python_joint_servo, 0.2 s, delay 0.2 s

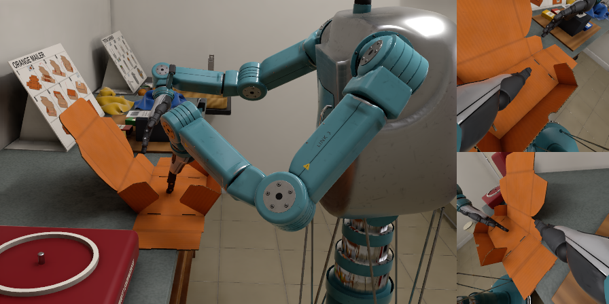R joints 58 31 -25 53 88 -101 0, 508 -236 885, -70 53 -49, 72 55 -43, 30, tips 55 104 74, 27 144 96, 5 154 102. L joints 43 20 -39 101 64 -90 50, 411 20 861, -64 -43 -64, -77 35 54, 30, tips 56 -104 74, 27 -145 96, 4 -152 104. Torso joints 272. Base. Camera 361 1126 1317, 0 -94 -33, -100 -1 4
right.servo_j([1.004, 0.533, -0.444, 0.919, 1.544, -1.757, 0.007])
right.gripper.move(0.030)
right.move_thumb(0.055, 0.104, 0.074)
right.move_index(0.027, 0.144, 0.096)
right.move_middle(0.005, 0.154, 0.102)
left.servo_j([0.751, 0.355, -0.688, 1.760, 1.122, -1.568, 0.874])
left.gripper.move(0.030)
left.move_thumb(0.056, -0.104, 0.074)
left.move_index(0.027, -0.145, 0.096)
left.move_middle(0.004, -0.152, 0.104)
torso.move(0.272)
base.move(0.000, 0.000, 0.000)

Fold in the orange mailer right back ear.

right.servo_j([1.080, 0.410, -0.474, 0.685, 1.493, -1.679, -0.110])
right.move_index(0.026, 0.144, 0.096)
right.move_middle(0.005, 0.153, 0.103)
left.servo_j([0.765, 0.339, -0.697, 1.689, 1.141, -1.610, 0.898])
left.move_middle(-0.021, -0.155, 0.093)
